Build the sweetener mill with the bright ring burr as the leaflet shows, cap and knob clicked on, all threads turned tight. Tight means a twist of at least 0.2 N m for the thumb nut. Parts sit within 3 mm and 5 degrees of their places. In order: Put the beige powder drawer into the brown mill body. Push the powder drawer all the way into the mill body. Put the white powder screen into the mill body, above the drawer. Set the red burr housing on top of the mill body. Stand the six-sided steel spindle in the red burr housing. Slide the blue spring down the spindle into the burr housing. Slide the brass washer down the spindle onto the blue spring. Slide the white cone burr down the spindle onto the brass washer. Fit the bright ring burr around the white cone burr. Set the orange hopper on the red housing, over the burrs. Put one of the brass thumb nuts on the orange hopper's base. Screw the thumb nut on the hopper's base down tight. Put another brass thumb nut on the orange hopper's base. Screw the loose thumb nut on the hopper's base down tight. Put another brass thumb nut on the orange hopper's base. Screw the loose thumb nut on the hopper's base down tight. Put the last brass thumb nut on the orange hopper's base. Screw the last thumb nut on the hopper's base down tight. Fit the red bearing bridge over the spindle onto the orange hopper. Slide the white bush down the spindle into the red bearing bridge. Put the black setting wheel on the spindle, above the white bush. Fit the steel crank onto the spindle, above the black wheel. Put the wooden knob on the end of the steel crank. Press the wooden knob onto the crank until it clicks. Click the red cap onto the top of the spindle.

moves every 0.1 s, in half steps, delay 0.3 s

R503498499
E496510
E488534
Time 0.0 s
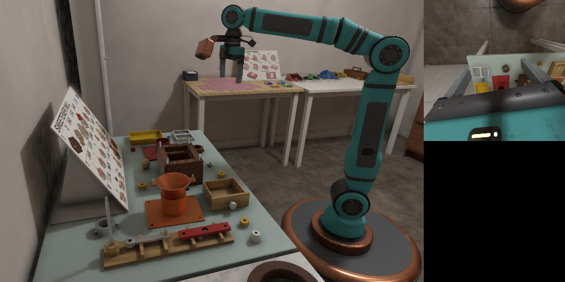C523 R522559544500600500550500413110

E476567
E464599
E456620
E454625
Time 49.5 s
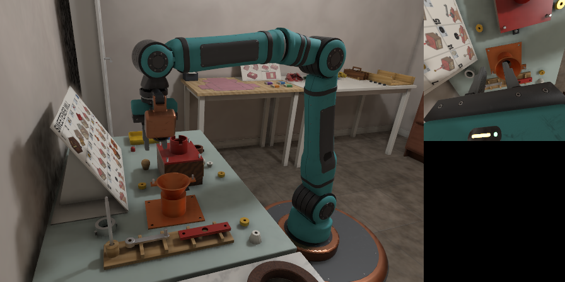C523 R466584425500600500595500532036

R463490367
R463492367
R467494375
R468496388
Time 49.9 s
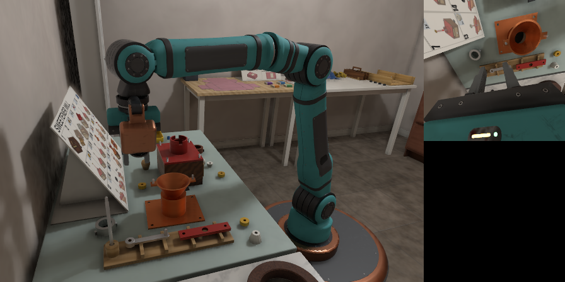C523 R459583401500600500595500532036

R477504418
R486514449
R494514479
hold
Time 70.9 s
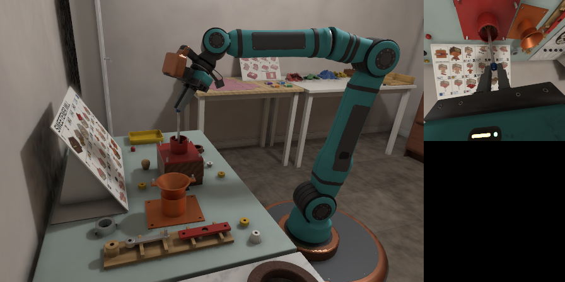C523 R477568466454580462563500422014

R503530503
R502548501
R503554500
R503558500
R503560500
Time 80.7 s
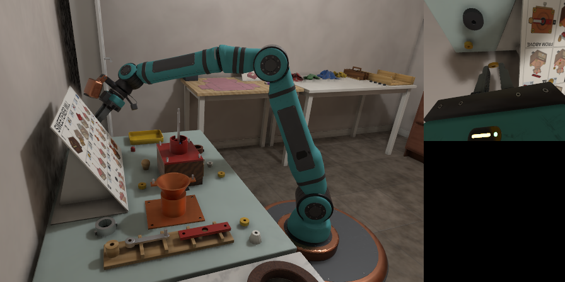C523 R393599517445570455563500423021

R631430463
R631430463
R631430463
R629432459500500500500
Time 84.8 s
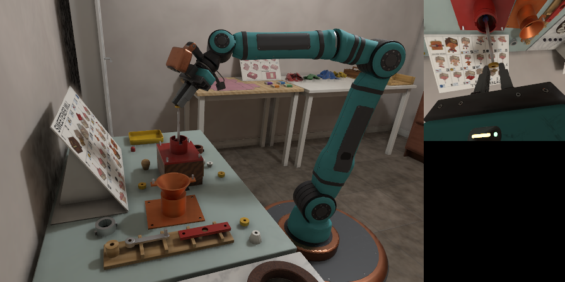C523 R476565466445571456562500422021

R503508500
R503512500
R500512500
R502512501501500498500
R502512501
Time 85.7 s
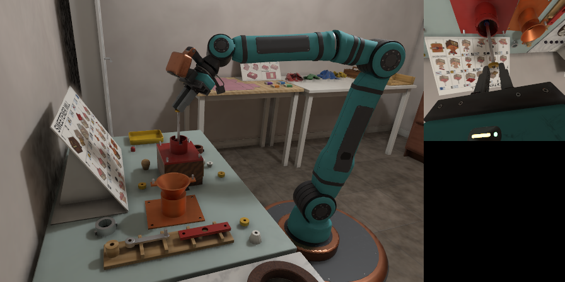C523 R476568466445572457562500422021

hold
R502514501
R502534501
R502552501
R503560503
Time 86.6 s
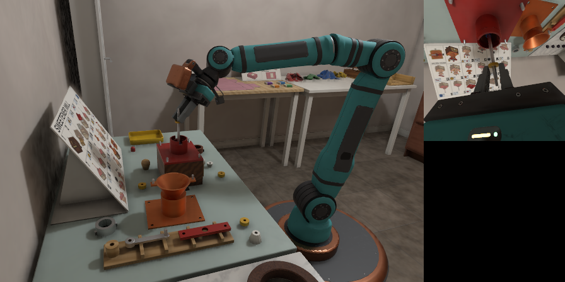C523 R477580466445572457562500422021

R502530501
hold
hold
hold
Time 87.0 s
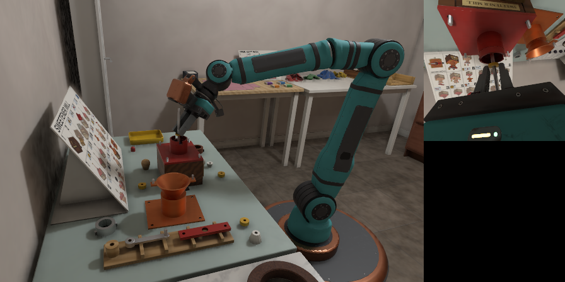C523 R477589466445572457562500422021

hold
R503500500
R503504500
hold
R502500501
hold
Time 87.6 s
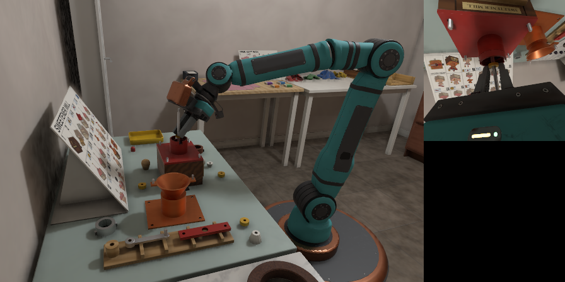C523 R477590466445572457562500422021

hold
R502498501499500502510
R502498501499500502506
hold
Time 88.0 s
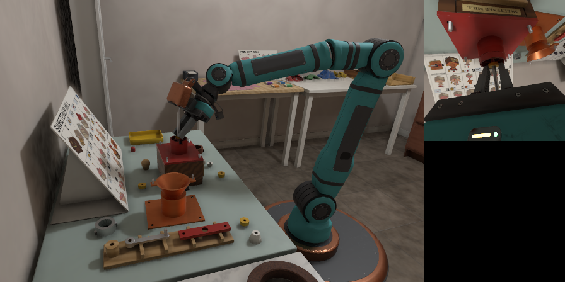C523 R477590466445572457562500422021

R503496500500500500500
R509488505
R522472515
R536456526
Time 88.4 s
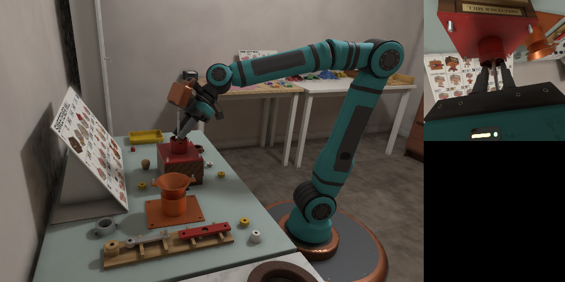C523 R477591466445571456562500422027

R546444532
R552454518501500498500
R555478495503500497500
R566508463504500495500
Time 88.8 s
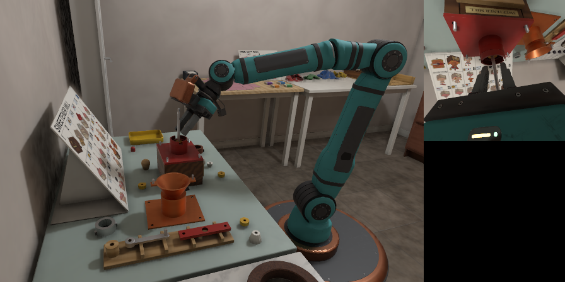C523 R480587468445571456562500422027

R581530434505500494500
R594540414505498494508
R602546405506498492500
R597546401506498492508
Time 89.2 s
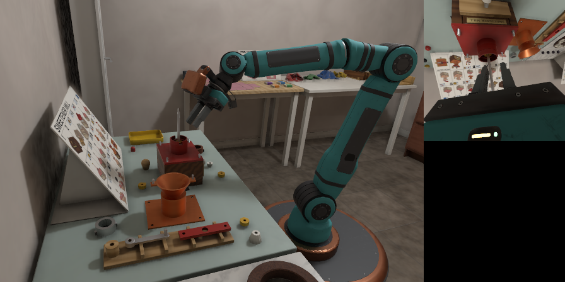C523 R489582468446573457562500422027

R588548397506498492500
R578546393505498491507
R571548390505498491500
R566548386505498491500
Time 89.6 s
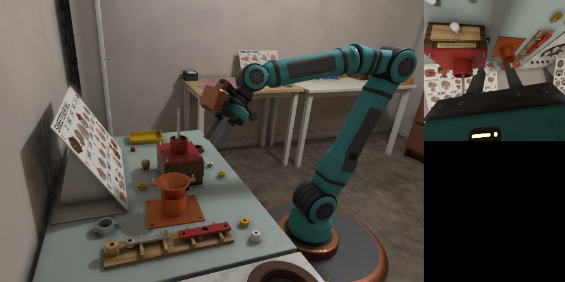C523 R506590452449577460563501422043

R563548378505498491500
R556550371505498491500
R548550366505498491500
R540550362506498489500
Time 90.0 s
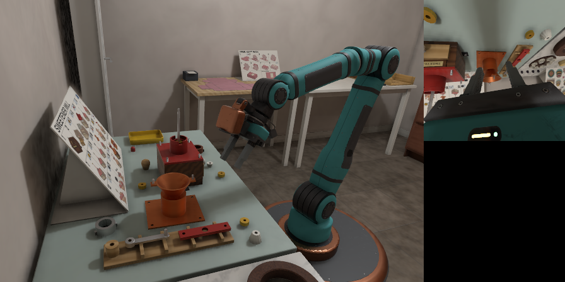C523 R519599433453580463563501422050

R534550365505498491500
R529548374505498491500
R522546407
R514538442501500496500
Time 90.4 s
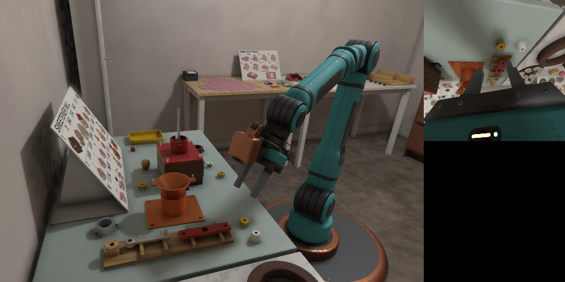C523 R528608410458584466563501423050

R506526474
hold
hold
hold
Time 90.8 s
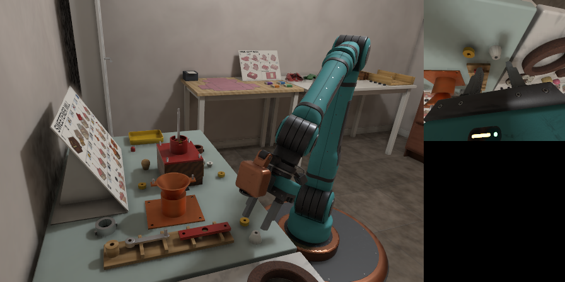C523 R532616391461586469564501423050

hold
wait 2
R500498503
hold
hold
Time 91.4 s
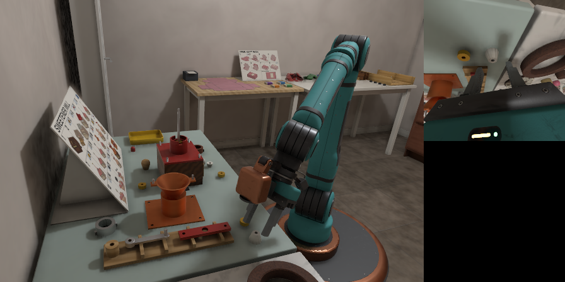C523 R532618390461587468564500423050

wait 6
R502514501
R502532501
R502544501
R502540501
R502526501
R502512501
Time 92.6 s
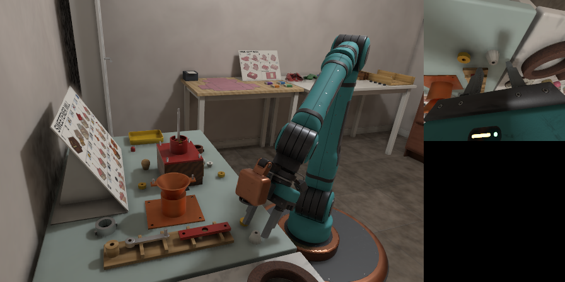C523 R532621390461587468564500423050

hold
hold
R502496501500500500471
hold
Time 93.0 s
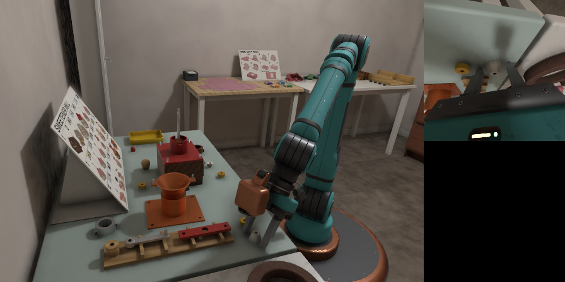C523 R532626390461587468564500423050

hold
hold
hold
hold
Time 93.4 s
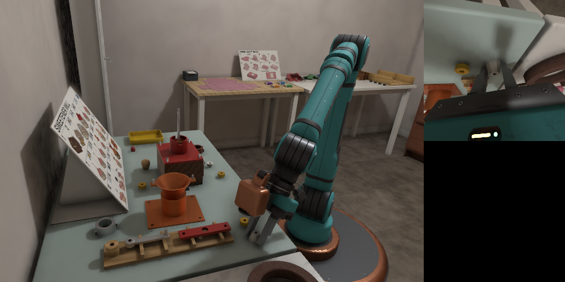C523 R532626390461587468564500423030

R499478504
R495460509500498500500
R483440527500494500500
R470434548500492500500
R456426570500488500500
R446420586500486500500
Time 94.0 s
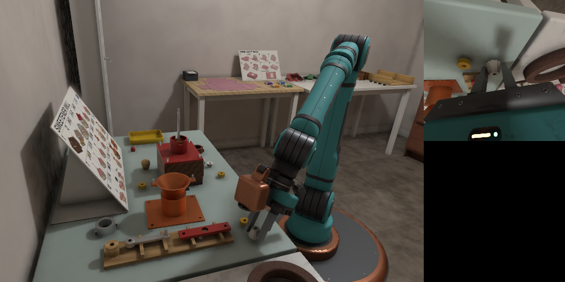C523 R531622391462587468564500423030

R441416595500484500500
R440416597501484501500
R439416597501484501500
R439418596501484501500
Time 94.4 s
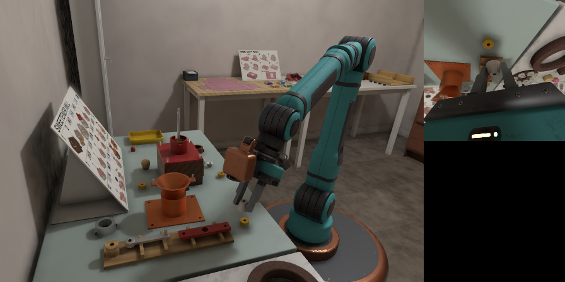C523 R523609403465587465570500429030

R439418597501484501500
R438418597501484502500
R438418598500484500500
R438418597502484499500
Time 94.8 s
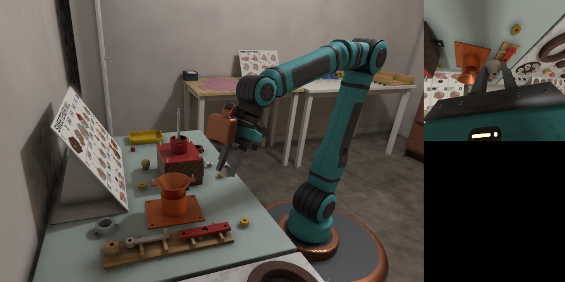C523 R512595420469587461577500437030

R439418597502484499500
R440418596503484501500
R438418596501486502500
R437420597500486500500
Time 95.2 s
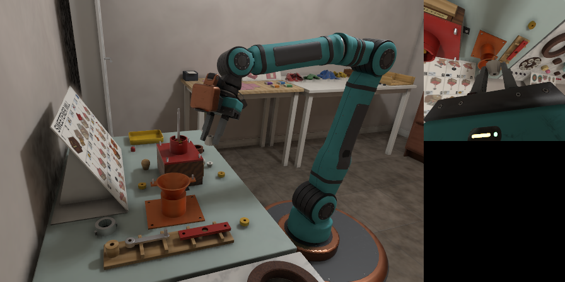C523 R500578440473587458584500446030

R439426595502486499500
R442436591502484499500
R451462579502486499500
R459490566502490499500
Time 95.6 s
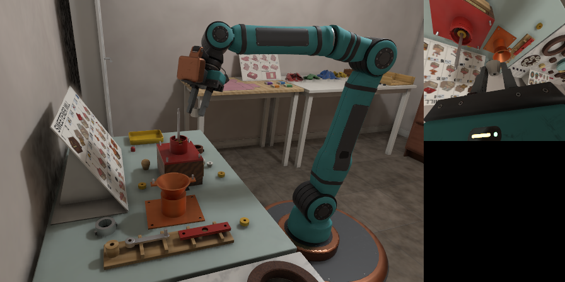C523 R490566455476586455588500453030

R472518545502494499500
R483530527500496500500
R495524513
hold
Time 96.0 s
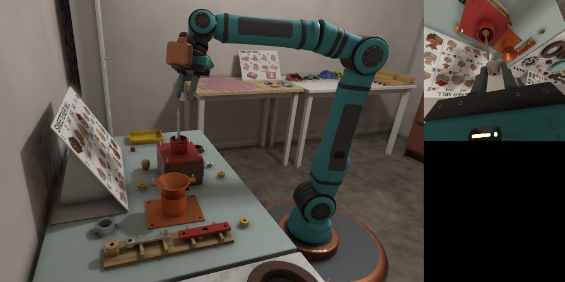C523 R481560468481587454592500461030

hold
hold
hold
hold
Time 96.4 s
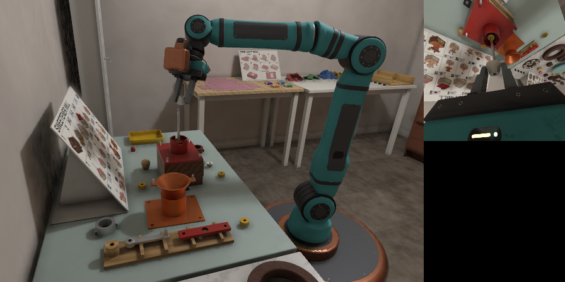C523 R479564471481587454592500462030

R504498498
hold
R504498498
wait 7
R498500490501500502500
R493502479
R490502472
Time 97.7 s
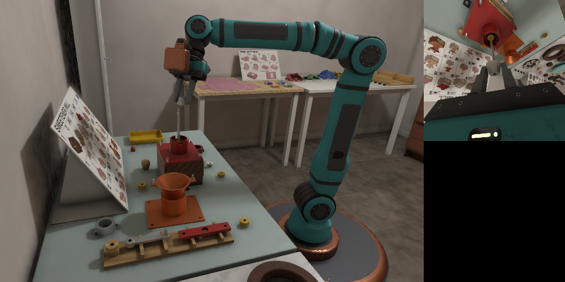C523 R480564471481587454592500462030

R490502472501502502500
R495500483
hold
R504498498498500501500
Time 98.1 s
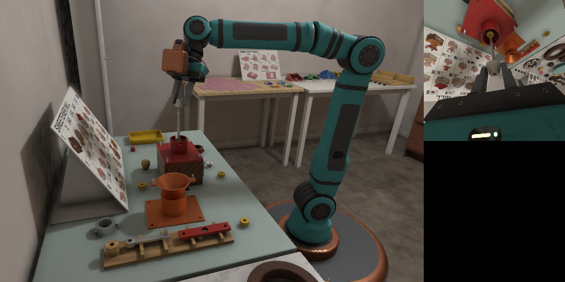C523 R478565467481587455592501462030

hold
R502498499
hold
R502502499
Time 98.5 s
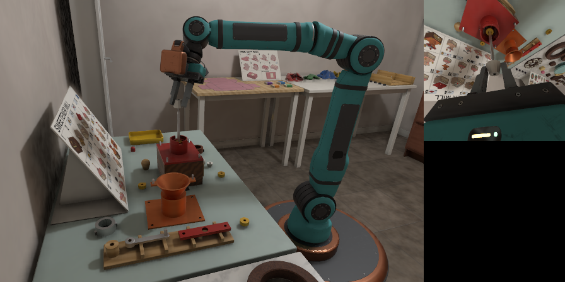C523 R477565465480587455592501461030

R502506499
R502510499
R502510499
R503510501
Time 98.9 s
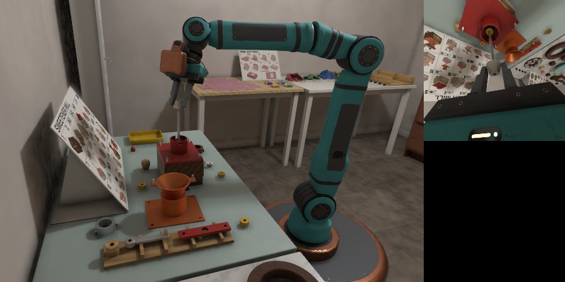C523 R477566465480587454592501461030

R503510501
R503510501
hold
R502502499
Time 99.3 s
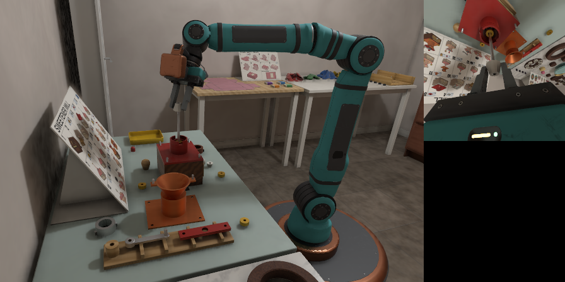C523 R477568465480587454592501461030

hold
hold
R503516501
R503534501
R503552501
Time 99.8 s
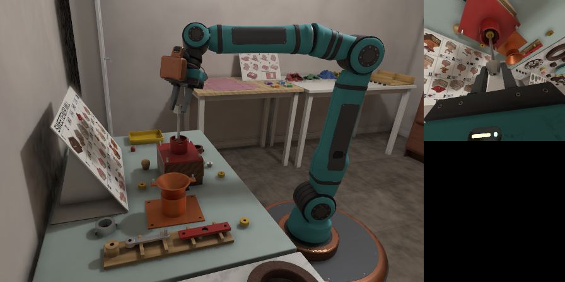C523 R477569465480587454592501461030

R504558498
R504562498
R504562500
R503556501
